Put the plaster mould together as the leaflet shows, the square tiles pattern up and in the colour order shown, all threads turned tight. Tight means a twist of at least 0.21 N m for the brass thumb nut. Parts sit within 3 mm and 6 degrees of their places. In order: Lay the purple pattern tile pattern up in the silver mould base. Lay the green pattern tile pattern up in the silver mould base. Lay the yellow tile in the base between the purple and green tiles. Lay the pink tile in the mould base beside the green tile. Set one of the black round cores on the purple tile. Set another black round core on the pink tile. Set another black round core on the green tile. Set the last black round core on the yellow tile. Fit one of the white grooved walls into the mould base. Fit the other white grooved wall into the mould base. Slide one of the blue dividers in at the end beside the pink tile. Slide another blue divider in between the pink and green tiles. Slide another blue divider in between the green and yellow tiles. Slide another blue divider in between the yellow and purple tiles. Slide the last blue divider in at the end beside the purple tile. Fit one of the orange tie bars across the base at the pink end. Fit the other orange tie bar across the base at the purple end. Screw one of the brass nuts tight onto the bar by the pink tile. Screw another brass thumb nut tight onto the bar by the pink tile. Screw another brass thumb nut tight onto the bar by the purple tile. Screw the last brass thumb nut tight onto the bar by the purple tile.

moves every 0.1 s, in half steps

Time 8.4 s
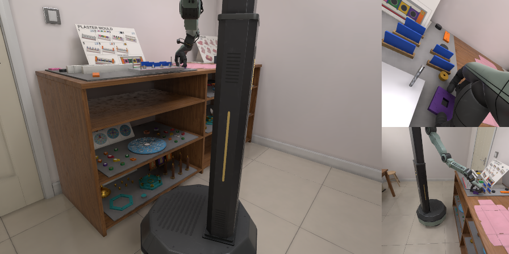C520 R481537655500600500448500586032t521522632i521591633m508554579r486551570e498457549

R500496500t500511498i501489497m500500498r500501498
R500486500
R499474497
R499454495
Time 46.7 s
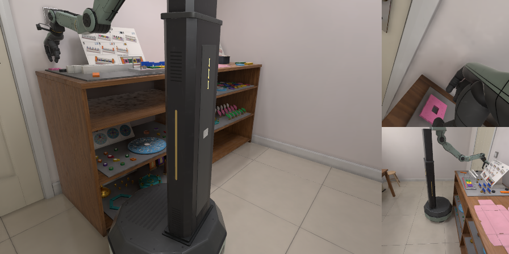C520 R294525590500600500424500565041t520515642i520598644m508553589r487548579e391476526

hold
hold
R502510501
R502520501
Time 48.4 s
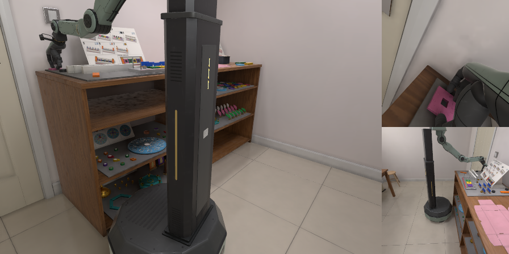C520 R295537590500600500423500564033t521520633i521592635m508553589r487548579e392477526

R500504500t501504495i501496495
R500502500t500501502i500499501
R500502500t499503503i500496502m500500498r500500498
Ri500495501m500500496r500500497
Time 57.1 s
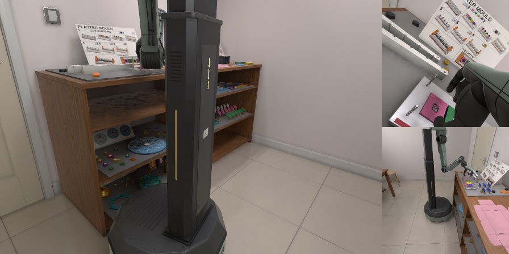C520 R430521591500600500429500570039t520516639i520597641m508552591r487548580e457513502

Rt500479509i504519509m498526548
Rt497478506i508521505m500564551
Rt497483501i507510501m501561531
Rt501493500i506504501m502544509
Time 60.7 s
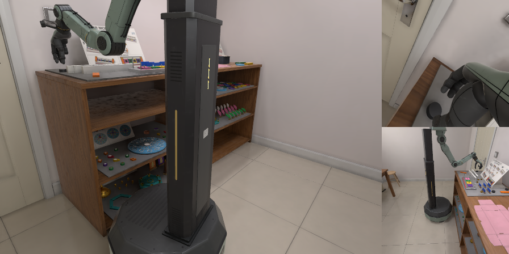C520 R319523566500600500430500571052t520520649i531592650m508592650r487548579e412499509

R502500501500502500500
hold
R501506498
R500514500
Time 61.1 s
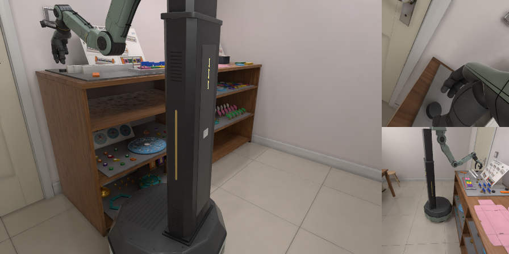C520 R319523566500600500431500572052t520520649i531592650m508592650r487548579e412500508

R500524500
R502530501
R503532499
R503528499
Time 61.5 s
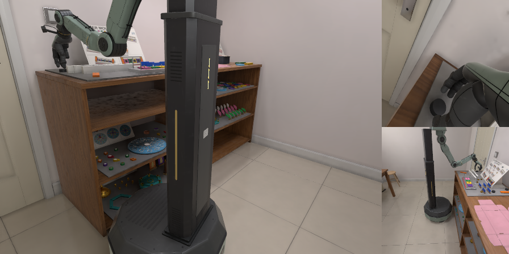C520 R319529566500600500431500572052t520520649i531592650m508592650r487548579e414501507

R500524500
R500518500
R500510500
hold
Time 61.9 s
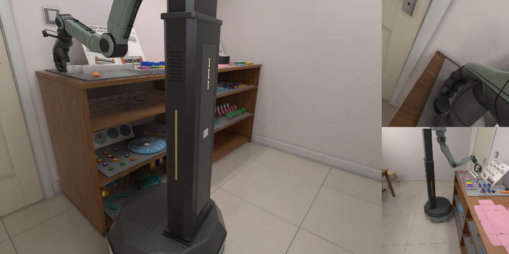C520 R319533566500600500431500572052t520520649i531592650m508592650r487548579e415501507

hold
hold
Rt500504500i500496500m500497500
Rt500505500i500494500m500495500
Rt500505500
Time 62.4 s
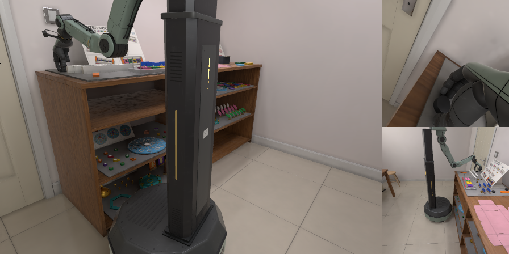C520 R319533566500600500431500572044t520524649i531587650m508588650r487548579e415502507

Rt500505500i500494500m500495500
Rt500504500i500494500m500495500
Rt500504500i500494500m500495500
Rt500505500i500494500m500495500
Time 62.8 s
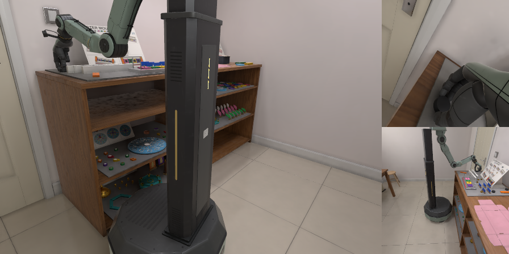C520 R319533566500600500431500572035t520528649i531581650m508582650r487548579e415502507

Rt499500500i500499500m500495500
Rt500502499i500497499m501500500
Rt500508498i499496499m500499499r500500499
Rt501513497i499494498m500497498r500500496
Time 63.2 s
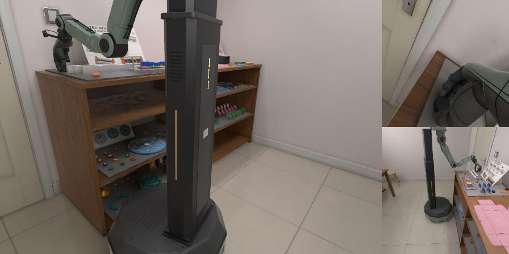C520 R319533566500600500431500572033t520529649i531580650m508581650r487548579e415502507

Rt501513497m500495498
Rt501512498i499493499r500500496
Ri499493499r500500497
Rr500500497
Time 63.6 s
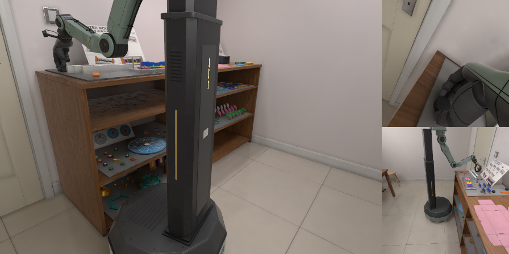C520 R319533566500600500431500572032t520530649i531580650m508581649r487549574e415502507

Ri499493498r500501497
hold
R500494500t501512497r500501497
R500482500t501513497r500501497
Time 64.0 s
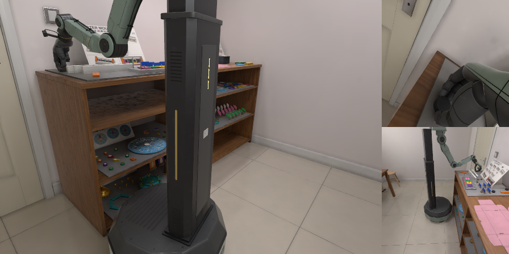C520 R319532566500600500431500572032t520530649i531580650m508581649r487550570e415501507

R505466503i499493498
R513452505m500495498r500501498
R536452514
R567464528
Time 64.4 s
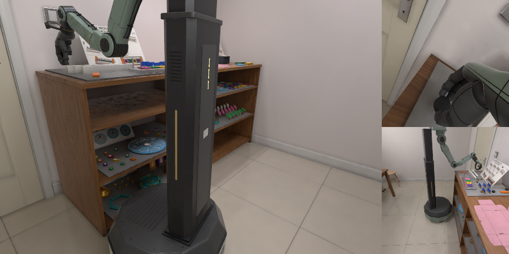C520 R325523569500600501431500572031t520530649i531580650m508581649r487551568e415501508

R588476536
R598482539
R598486539
R598490539
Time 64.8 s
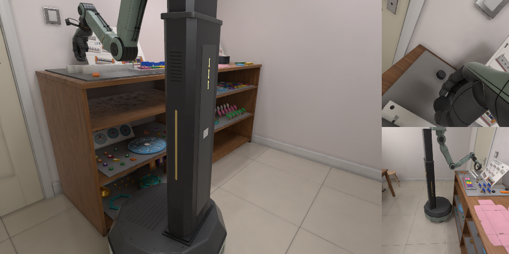C520 R346519577499600500431499572031t520530649i531580650m508581649r487551567e425505510

R598492539
R597492541
R599494540
R599494540
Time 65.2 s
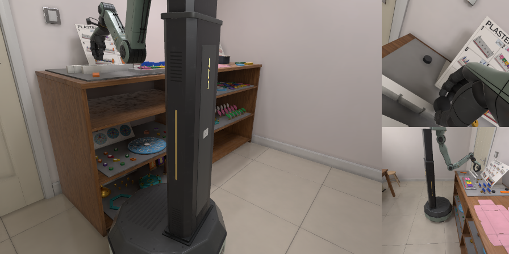C520 R368517586500600500430499572031t520530649i531580650m508581649r487551567e435508511

R598494539
R597494541
R598496539
R598498539
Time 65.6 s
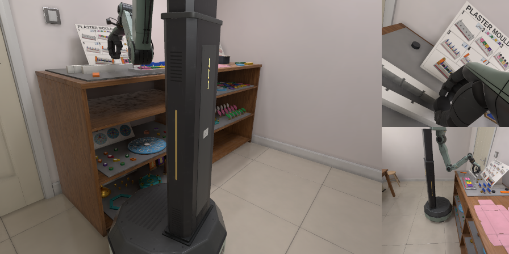C520 R390516594499600500430499572031t520530649i531580650m508581649r487551567e443509512

R598498539
R598498539t502513497r500501500
R595500540
R595502540
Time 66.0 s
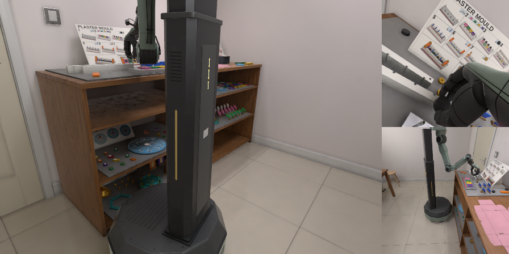C520 R411516603500600500430500572031t520530649i531580650m508581649r487552567e450509516

R598502539
R598502539501498498500
R597504541
R597506541
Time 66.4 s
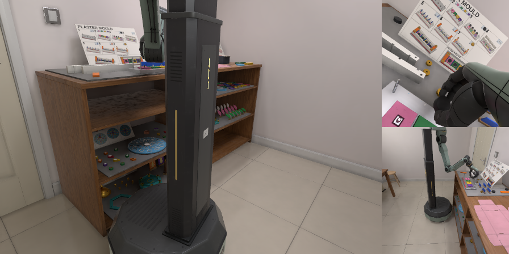C520 R433517612500600500430500571031t521530649i531580650m508581649r487552567e457507521

R596506538
R596506538
R592504538
R583506533
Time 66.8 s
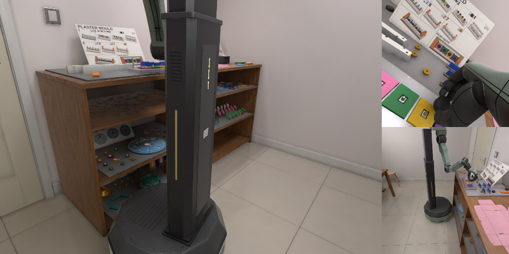C520 R454518620500600500430500571031t521530649i531580650m508581649r487552567e465503528

R566506525
R549504520
R530502513
R511500504
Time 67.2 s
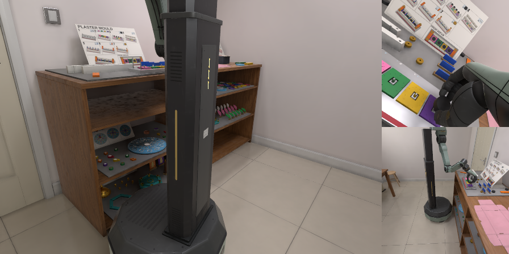C520 R464519624500600500430500571031t521530649i531580650m508581649r487552567e470501531

hold
hold
hold
hold
R498502499
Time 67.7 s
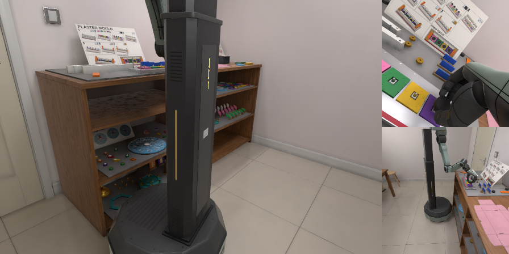C520 R464519624500600500430500571031t521530649i531580650m508581649r487552567e470501531

R498508499
R498514499
R500516500
R500516500
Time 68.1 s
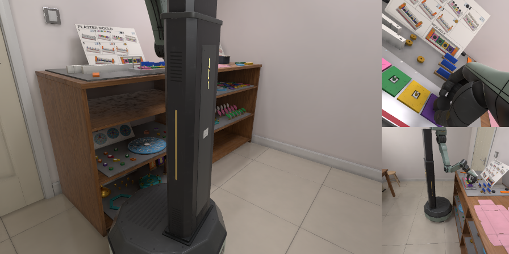C520 R463522624500600500430500571031t521530649i531580650m508581649r487552567e470502530

R500516500
R500516500
R500514500
R500510500
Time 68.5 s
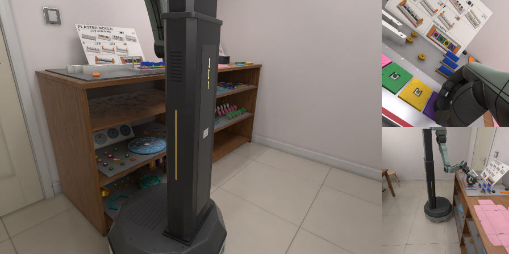C520 R464525624500600500430500571031t521530649i531580650m508581649r487552567e470502529

R500508500
R498506499
hold
hold
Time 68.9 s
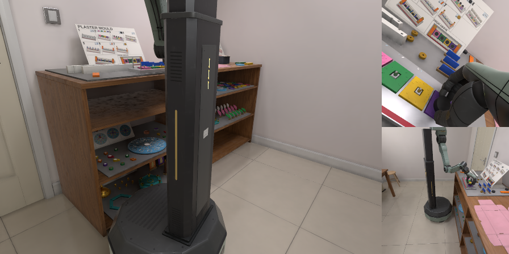C520 R464526624500600500430500571031t520530649i531580650m508581649r487552567e470503529

R500500500t500510498i499494499m500497499
Rt500503500i500498500m500499500
Rt500499500i500501500m500501500
hold
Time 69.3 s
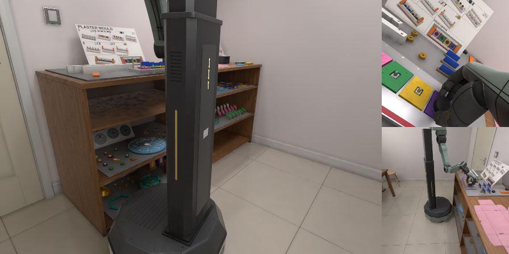C520 R464526624500600500430500571034t520529649i531581650m508581649r487552567e470503529

Ri500501500m500501500
Rt500499500i500501500m500501500
Rt500497500i500503500m500503500
Rt500493500i500508500m500507500r500499503
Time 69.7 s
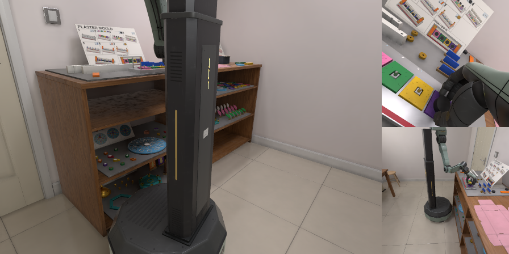C520 R464526624500600500430500571037t520527649i531583650m508583649r487552567e470503529

Rt500493500i500509500m500508501r500499506
Rr500499506
Rt499498500m500503500r500499506
Rr500498505
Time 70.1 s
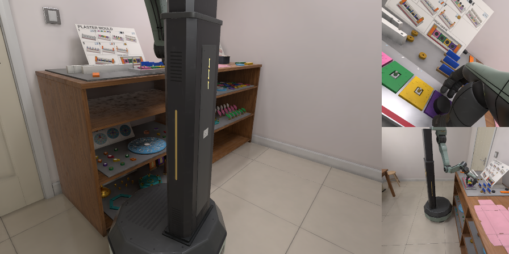C520 R464526624500600500430500571052t520520649i531592650m508591650r487550575e470503529

Rr500498505
hold
R500496500t500501500
R500486500
